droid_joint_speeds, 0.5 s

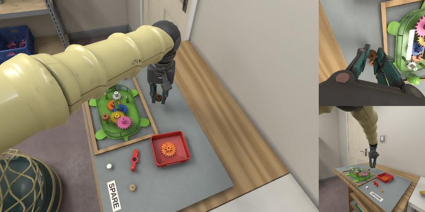R joints 126 25 41 76 -49 -72 -26, 893 -211 85, 1 0 -100, -83 55 -1, 21. Torso joints 462. Camera 668 -559 594, 32 49 -81, 88 -48 6

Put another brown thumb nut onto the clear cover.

[-0.03, 0.14, 0.29, 0.18, -0.23, -0.15, -1.54, 1.00, -0.003]
